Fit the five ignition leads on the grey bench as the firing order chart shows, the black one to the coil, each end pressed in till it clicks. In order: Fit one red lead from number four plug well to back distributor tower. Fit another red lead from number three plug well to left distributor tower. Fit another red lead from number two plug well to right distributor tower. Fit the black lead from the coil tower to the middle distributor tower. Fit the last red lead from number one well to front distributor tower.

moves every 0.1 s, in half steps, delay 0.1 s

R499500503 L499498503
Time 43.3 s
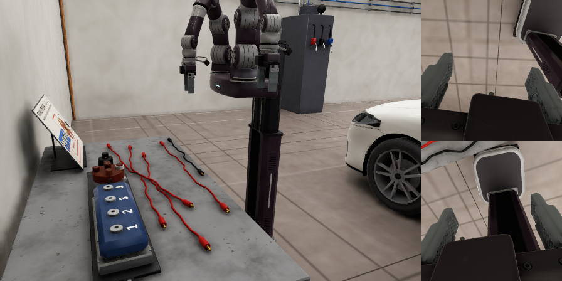C517 R475556630501600500476500597094e497442666 L553540541500600501476499597094e543434589

B501503501
B503511503
B505522507
B508533510
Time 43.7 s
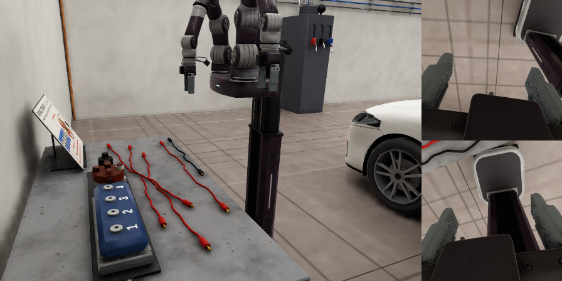C517 R475556627501600500476500597094e497442663 L554539539500600501475499597094e543434587

B510542513
B512549515
B513555517
B514559518
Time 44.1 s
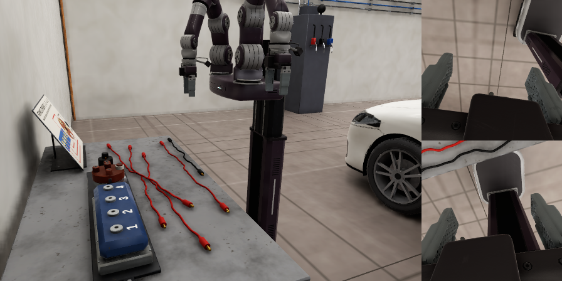C517 R477556603501600500472500596094e497442643 L559540518500600501471499596094e546434569

R501498502 B514559518
B514558518
B513555517
B512550515
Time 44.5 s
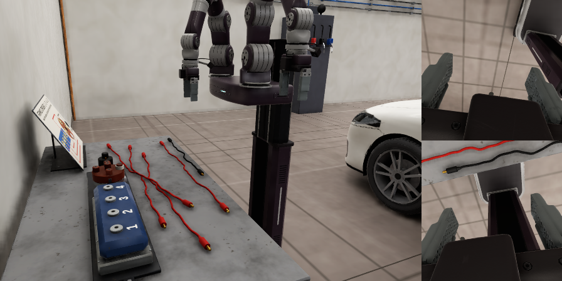C517 R480556572501600501466499594094e498442614 L567540492500600501466499594094e551434543

B510543513
B508534510
B506523507
B503512504
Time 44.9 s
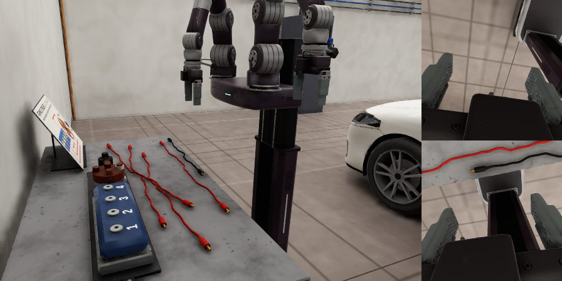C517 R484556552500600501463499593094e500442593 L574540475499600501462499593094e556433524

hold
hold
hold
hold
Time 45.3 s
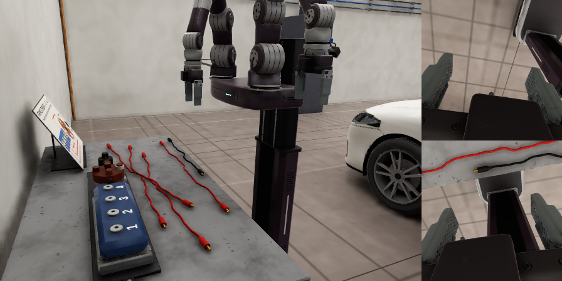C517 R484556551501600500463500593094e500442589 L574539475500600501462499592094e557433521

hold
hold
hold
hold
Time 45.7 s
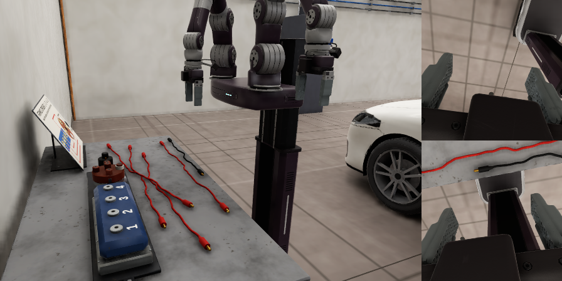C517 R484556550500600501462499593094e501442589 L574540474499600501462499592094e557434520

R494498515502496499500 L494498506501506497500
R490500527506492499500 L486500503502512496500
R482502545512484498500 L474500503502520492500
R471504562519478496494 L461504504503530489494
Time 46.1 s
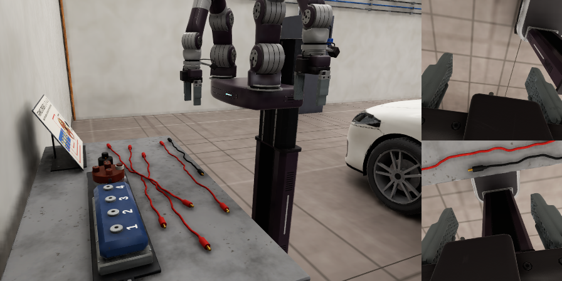C517 R483556554501600504458497591094e500442590 L572540474502600502468498595094e556434520

R459510578523472496500 L446514505506538485500
R451518588523468496483 L436526504506542483487
R446530588523466496500 L429546501508542482500
R445544589525464495483 L424564499510542481483
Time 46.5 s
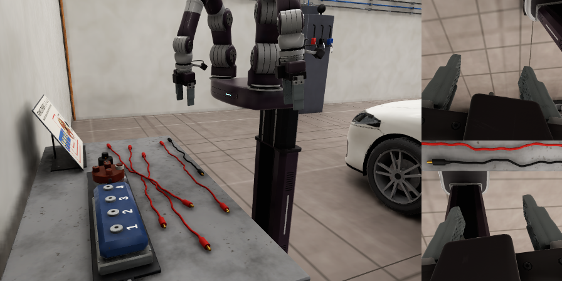C517 R473559571502598520439486578075e494443591 L560545475516599504497496600075e552434518

R444556587525462495500 L423580498509542479500
R442562588523462496484 L423590498504542479484
R443564594520460495500 L425592501501540481500
R447562601518456495491 L429590504498540485492
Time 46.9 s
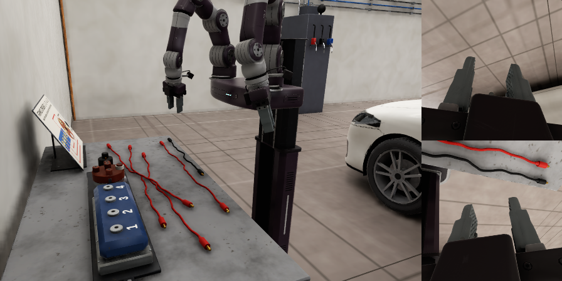C517 R460572591499593536419478554042e481451588 L544563474534594502527488595042e538443501

R453560607515456489500 L436586504493538488500
R457556607513456486500 L443580505491536492500
R460554608512456484500 L447576504489534493500
R462554604512456481500 L450576505488534495500
